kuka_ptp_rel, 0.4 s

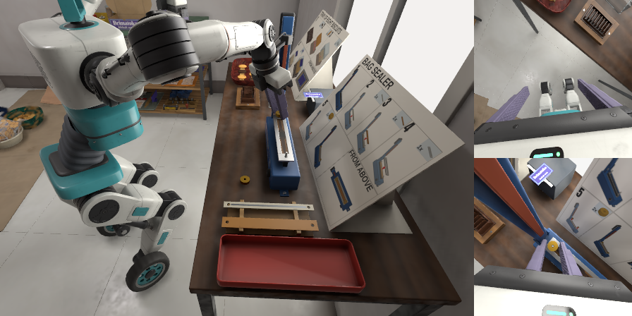R joints 3 118 -3 113 -77 61 34, 445 -456 101, 38 -8 -92, -18 -98 1, 33. L joints 127 13 -92 90 -54 97 -102, 373 6 210, 0 0 -100, 0 -100 0, 128. Torso joints 214. Base. Camera -115 -870 504, 51 55 -66, 74 -67 1

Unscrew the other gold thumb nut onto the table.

R: PTP_REL {A1 -6.40, A2 7.06, A3 3.44, A4 1.58, A5 -1.78, A6 -1.06, A7 22.51}
